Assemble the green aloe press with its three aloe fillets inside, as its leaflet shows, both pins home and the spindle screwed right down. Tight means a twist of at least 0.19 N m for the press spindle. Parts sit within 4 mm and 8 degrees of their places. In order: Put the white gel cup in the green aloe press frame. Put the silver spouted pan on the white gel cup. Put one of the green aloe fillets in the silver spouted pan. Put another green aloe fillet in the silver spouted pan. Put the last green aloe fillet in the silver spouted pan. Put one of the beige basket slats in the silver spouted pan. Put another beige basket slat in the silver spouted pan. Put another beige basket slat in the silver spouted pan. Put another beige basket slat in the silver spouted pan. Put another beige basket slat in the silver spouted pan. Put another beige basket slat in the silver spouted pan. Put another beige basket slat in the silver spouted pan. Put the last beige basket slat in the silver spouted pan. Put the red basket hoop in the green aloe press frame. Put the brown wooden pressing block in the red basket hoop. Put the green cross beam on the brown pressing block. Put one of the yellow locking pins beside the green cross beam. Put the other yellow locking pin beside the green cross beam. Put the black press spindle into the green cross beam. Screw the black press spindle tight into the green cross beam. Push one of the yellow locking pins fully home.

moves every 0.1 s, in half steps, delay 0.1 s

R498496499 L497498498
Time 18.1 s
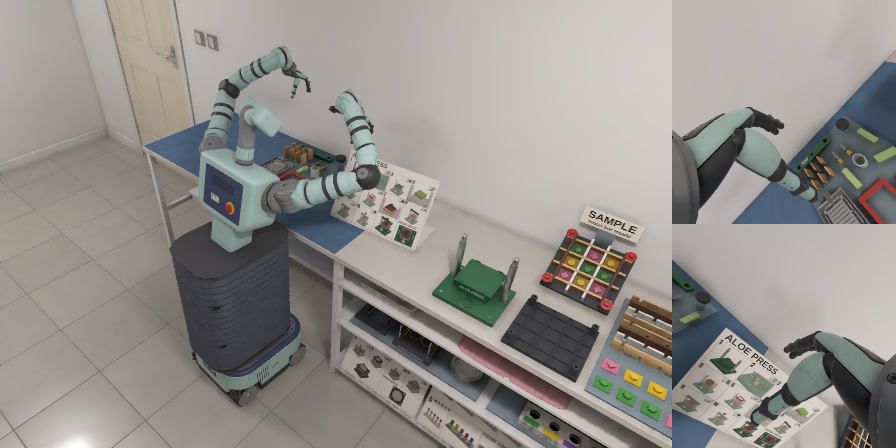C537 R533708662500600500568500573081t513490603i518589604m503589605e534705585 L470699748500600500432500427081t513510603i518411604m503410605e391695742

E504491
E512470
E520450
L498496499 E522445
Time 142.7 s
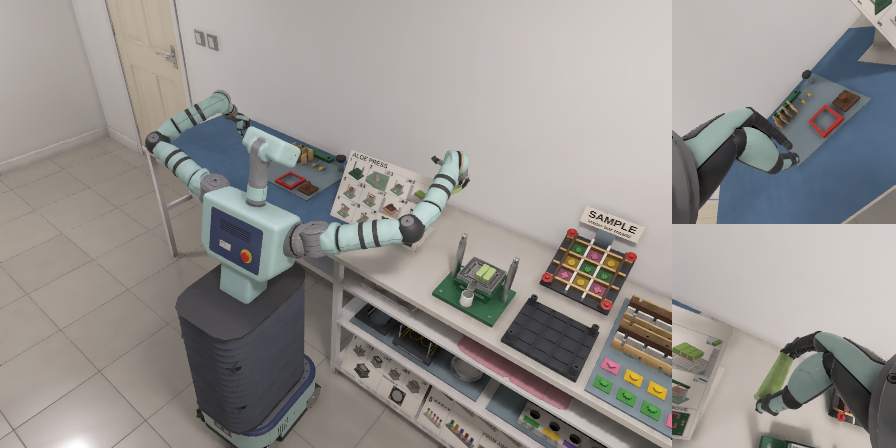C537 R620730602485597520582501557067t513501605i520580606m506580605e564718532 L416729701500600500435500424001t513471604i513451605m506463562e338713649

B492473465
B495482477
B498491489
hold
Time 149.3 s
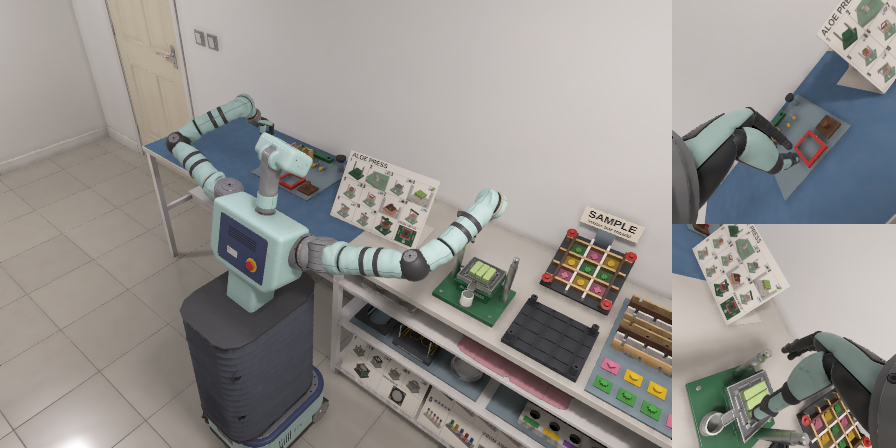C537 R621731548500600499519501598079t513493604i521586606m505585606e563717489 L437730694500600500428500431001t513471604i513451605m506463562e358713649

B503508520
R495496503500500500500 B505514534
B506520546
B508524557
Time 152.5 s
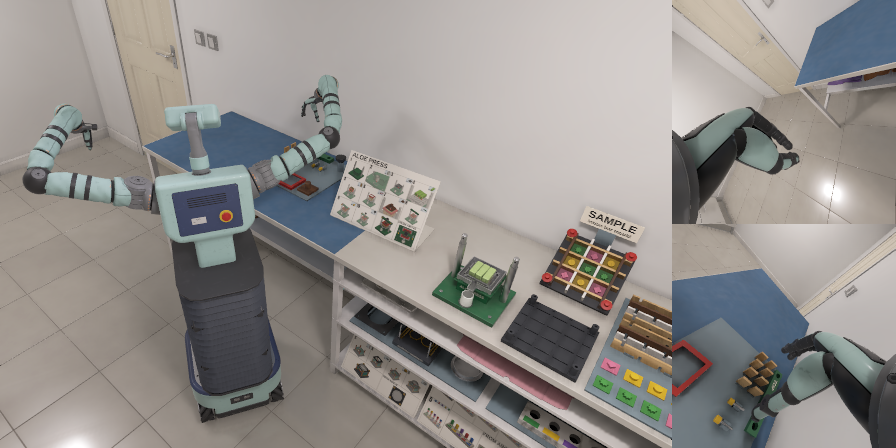C537 R480731756500600500424500565079t513493604i521586606m505585606e502717677 L262729670500600500524500403001t513471604i513451605m506463562e262713578

hold
hold
hold
hold
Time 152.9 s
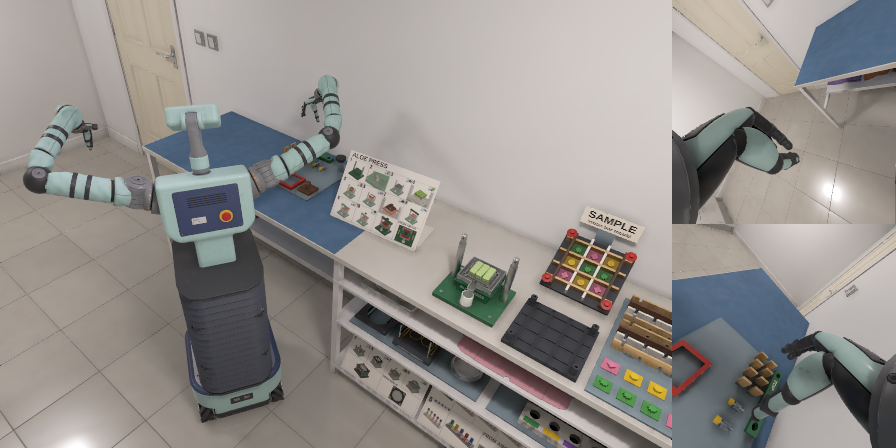C537 R480731757500600500424501565079t513493604i521586606m505585606e502717677 L262730671500600500524500403001t513471604i513451605m506463562e262713579

hold
hold
R495514503t499505500i499497500m500496500
R492534511t499510500i499491500m500490500
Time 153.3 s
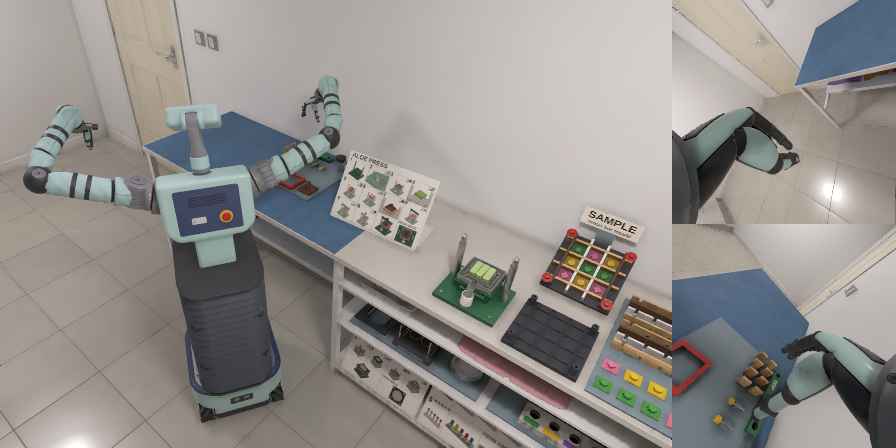C537 R480732757500600500424500565079t513494605i521585606m505585606e502717677 L262730670500600500524500403001t513471604i513451605m506463562e262713579

R488558522t500511500i500490500m500489500
R482580529500498500500t500510499i500491499m500489499
R482590531t500510500i500491500m500488500
R481592533t500512500i500490500m500488500
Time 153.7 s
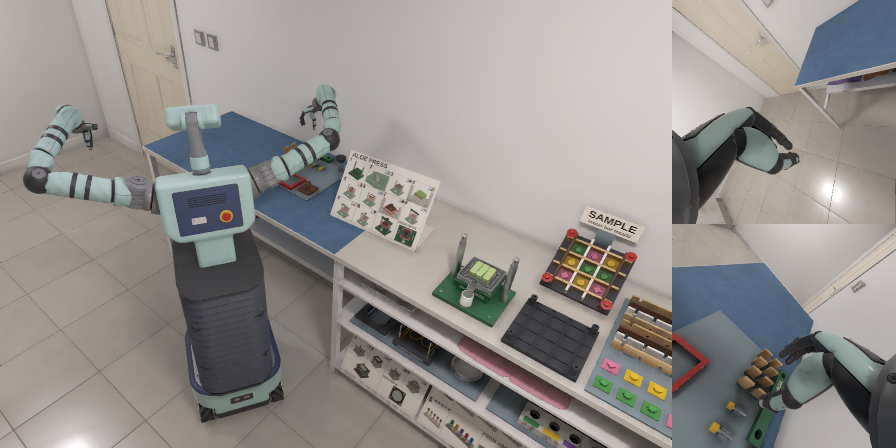C537 R477747762501600499424501565054t513506604i520573605m505572605e502720679 L262730670500600500524500403001t513471604i513451605m506463562e262713579

R479590533t500512500i500488500m500488500
R480588531502498500500t500510500i500489500m500489500
R480590531t500509500i500492500m500495500
R482588529t500503500i500494500m500495500
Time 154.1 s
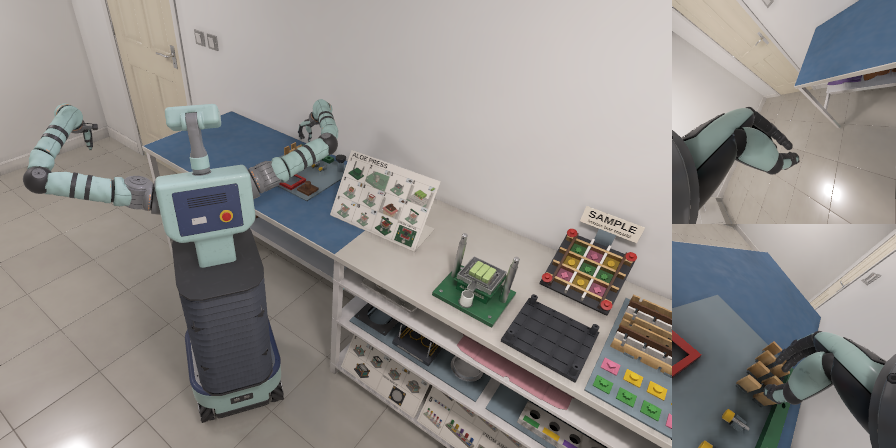C537 R473768770500600500423500564027t513519605i520560606m505558605e500728685 L262730670500600500524500403001t513471604i513451605m506463562e262713579

R486578522t500504500i500496500
R491568513t501506498i500495499m500495499e486528520
R497558504t500501500i500498500m500499500
R500548498t500501500
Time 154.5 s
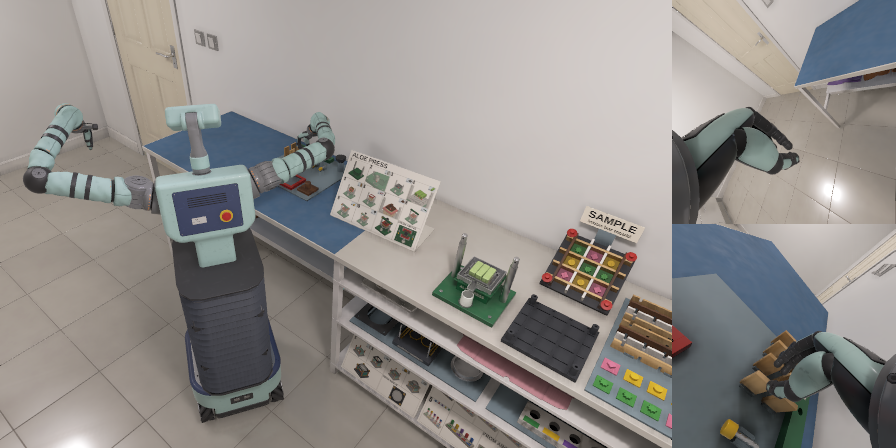C537 R470785775500600500423500564016t513525604i520554605m505553605e497736690 L262730671500600500524500403001t513471604i513451605m506463562e262713579

R499536496t499498501i500501500
R500522498m500501500
R500510498
hold
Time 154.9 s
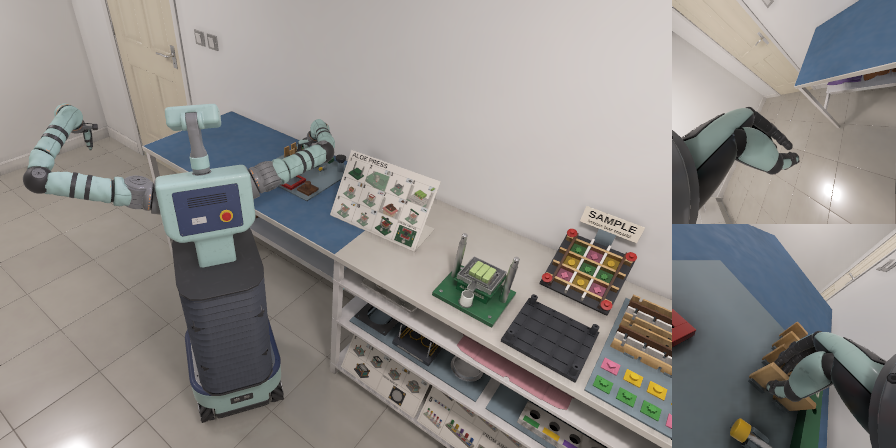C537 R470793775500600500423500564018t512524605i520555605m505554605e497740690 L262730670500600500524500403001t513471604i513451605m506463562e262712579

hold
hold
Rt500506500i500495500m500495500
hold
Rt500506500i500495500m500495500
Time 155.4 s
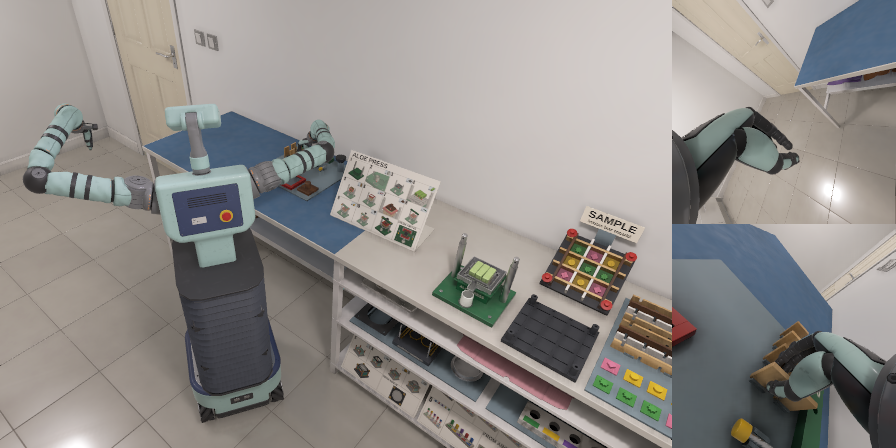C537 R470793775500600500423500564017t512524605i520554605m505554605e497740690 L262730670500600500524500403001t513471604i513451605m506463562e262712579

Rt500506500i500495500m500495500
Rt500506500i500495500m500495500
Rt500503500i500495500m500497500
Rt501506498i499498499m500498499
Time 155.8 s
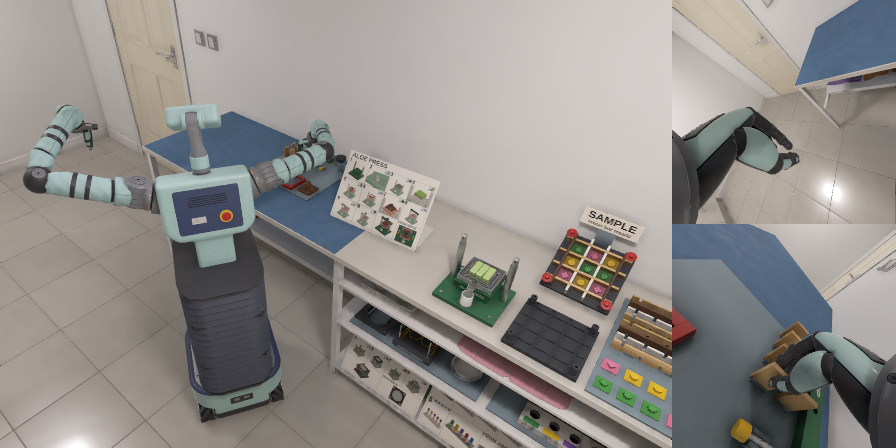C537 R470793775500600500423500564005t512530605i520548606m505548606e497740690 L262730670500600500524500403001t513471604i513451605m506463562e262712579

Rt501512495i499496498m500496497
R500494498t502518493i498494497m500493496
R500486498t502518493i498492497m499492496
R498474498m499491496
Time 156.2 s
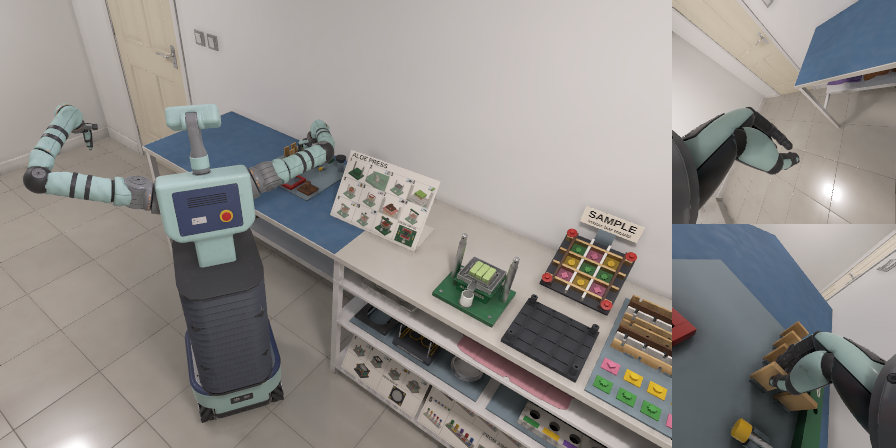C537 R470793775500600500423500564003t513532605i520548606m506548605e497740690 L262730670500600500524500403001t513471604i513451605m506463562e262712579

R498462498
R500460498i499491497
R501470496
R500482498
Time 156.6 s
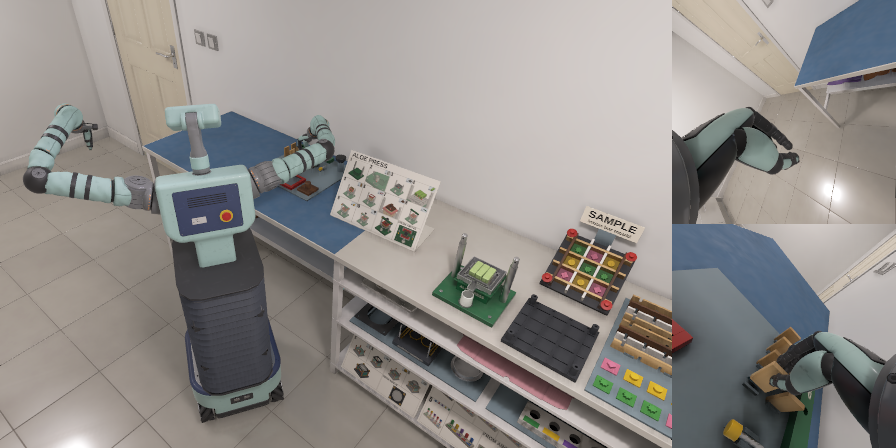C537 R470787775500600500423500564003t513532605i520548606m505547605e497738690 L262730670500600500524500403001t513471604i513451605m506463562e262712579

R500490498
hold
hold
R500480498
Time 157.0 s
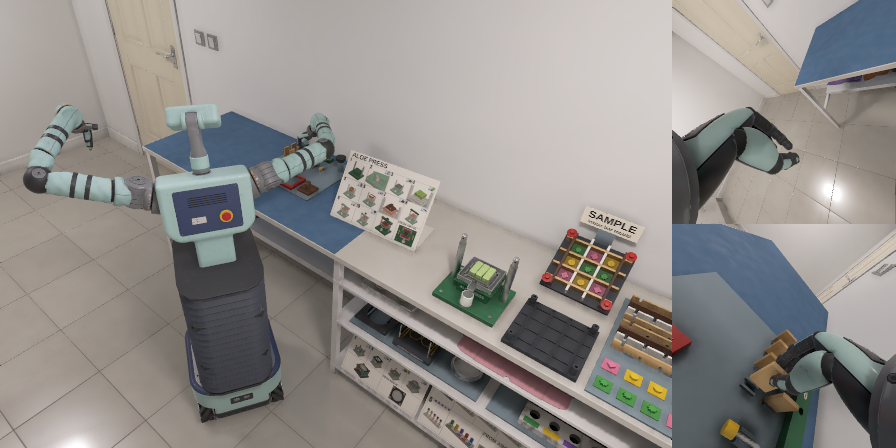C537 R470784775500600500423500564003t513532605i520547606m505547605e497737690 L262730670500600500524500403001t513471604i513451605m506463562e262712579

R503458496
R512432492
R519412487
R527406485500504500500
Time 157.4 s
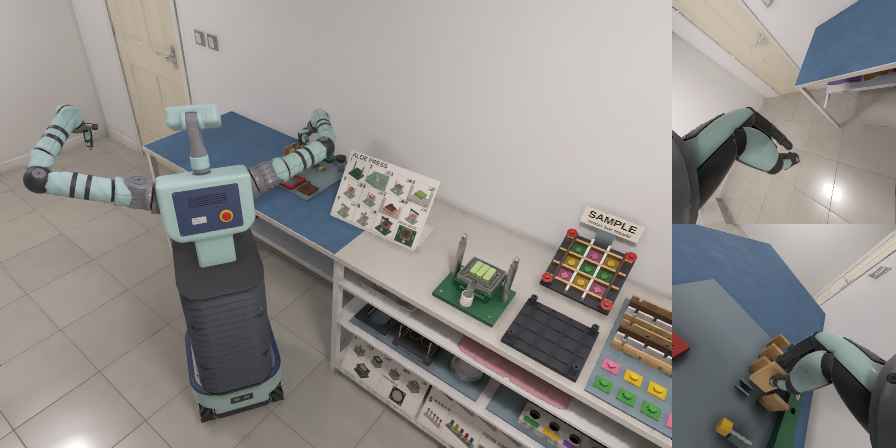C537 R471776775500600500423500564003t513532605i520547606m505547605e498734689 L262730671500600500524500403001t513471604i513451605m506463562e262712579

R534408482500512502500
R537416478500522502500
R539422477502530502500
R548422474502534502500
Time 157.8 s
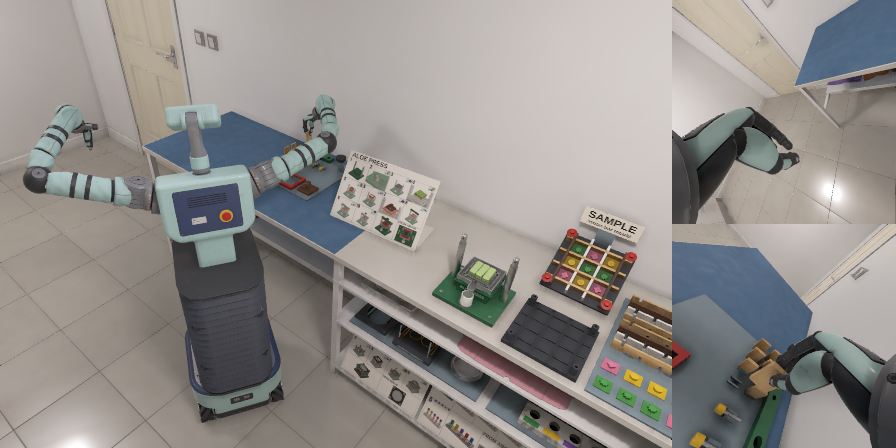C537 R478757771499600500429499571003t513532605i520547606m505547605e500726684 L262730670500600500524500403001t513471604i513451605m506463562e262712579

R552418473502532502500
R554416472502530500500
R557418470502530500500
R557420470500530502500
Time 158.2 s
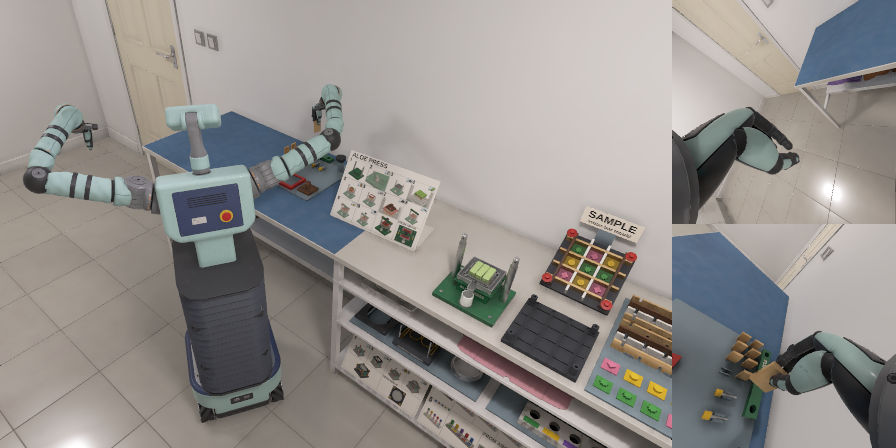C537 R489740765498600502449497586003t513532605i520547606m505547605e503718676 L262730670500600500524500403001t513471604i513451605m506463562e262712579

R552422471500528502500
R541438477500522500500
R527458485500514500500
R514478492
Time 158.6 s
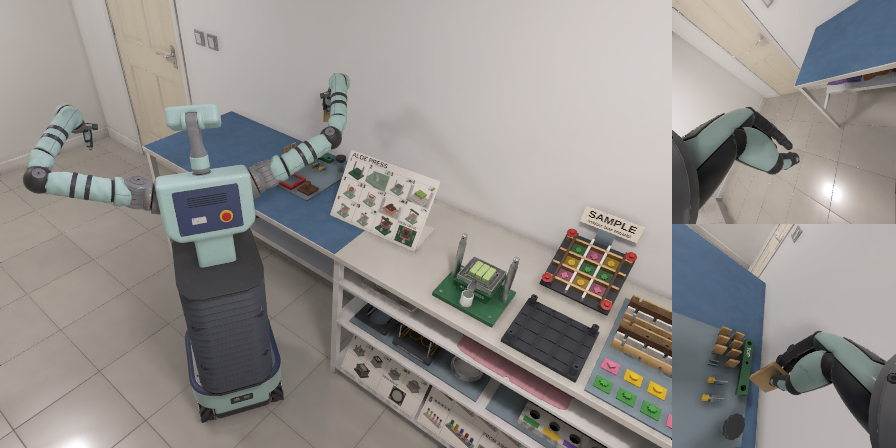C537 R500724760497600503467497594003t513532605i520547606m505547605e504715673 L262730670500600500524500403001t513471604i513451605m506463562e262712579

hold
hold
R499498496
hold
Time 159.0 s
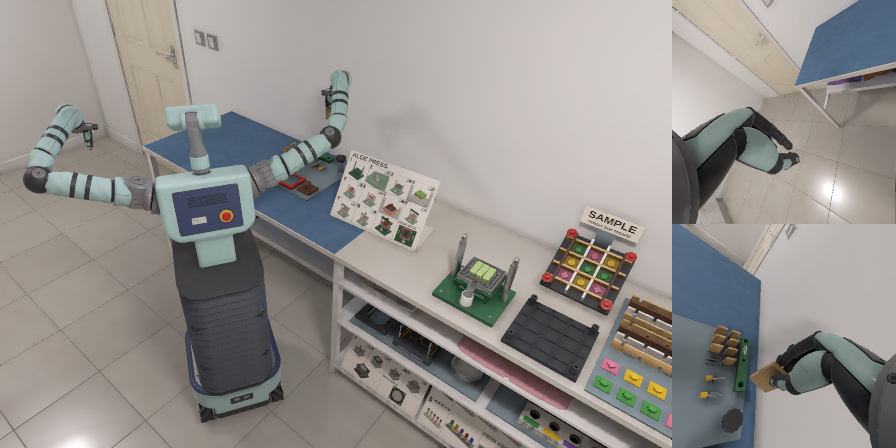C537 R502722759497600503470497595003t513532605i520547606m505547605e503715674 L262730671500600500524500403001t513471604i513451605m506463562e262712579

hold
B500500499
B496499492
R500496498502502500500 B490496479
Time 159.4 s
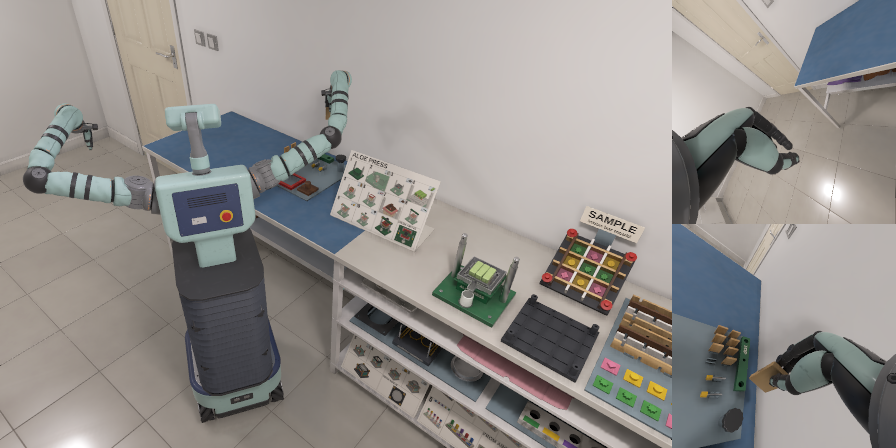C537 R502722759497600503470497595003t513532605i520547606m505547605e504715674 L262730671500600500524500403001t513471604i513451605m506463562e262712579

B483493465
B476491452
B471489442
B467488434
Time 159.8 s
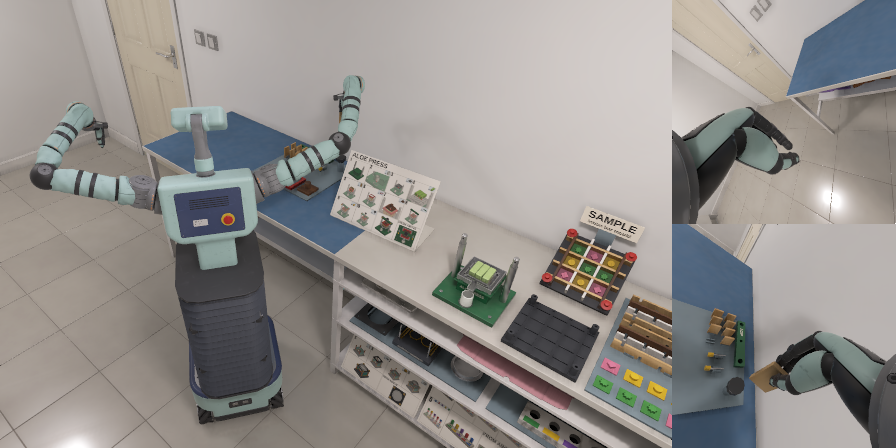C537 R522721741498600503481496598003t513532605i520547606m505547605e516714655 L275730678500600500514500401001t513471604i513451605m506463562e266712586

B465488429
R496498498 B465488429
B466488432
B469489438
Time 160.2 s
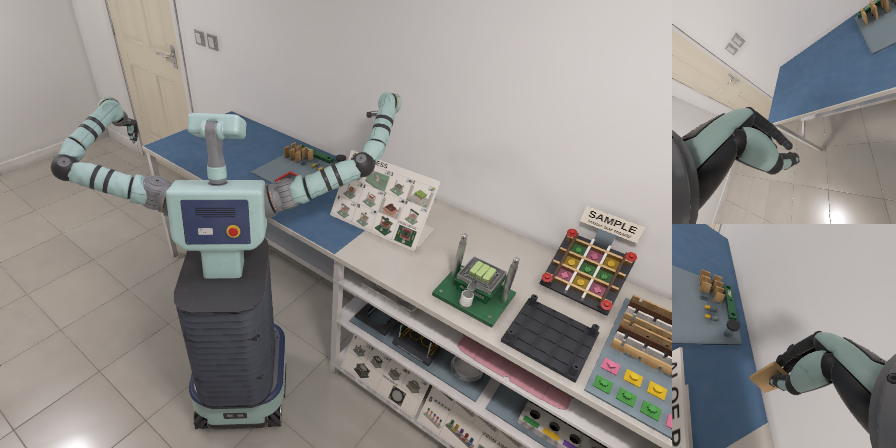C537 R560722698498600504501496600003t513532605i520547606m505547605e535715616 L305729687500600500493500400001t513471604i513451605m506463562e276712600

B474491446
B480493458
B487495472
B494497487
